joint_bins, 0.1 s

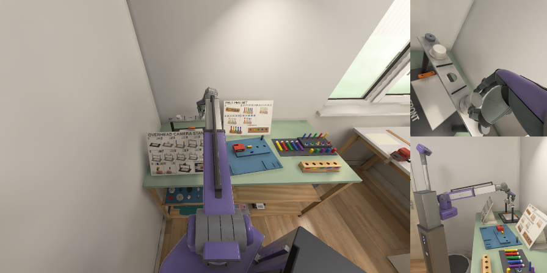R joints 48 97 219 19 -65 -32, 622 -541 1072, 0 0 -100, 94 -33 0, 28, tips 16 23 122, 23 67 123, 6 66 123, -8 28 66, -17 30 59. Torso joints 683. Base. Head -49 44. Camera 11 107 1667, 48 -54 -69, -75 -66 0

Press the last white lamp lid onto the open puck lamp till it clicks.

128 127 128 128 128 128 37 128 128 128 128 128 128 128 128 128 128 128 128 128 128 128 128 128 128 128 128 128
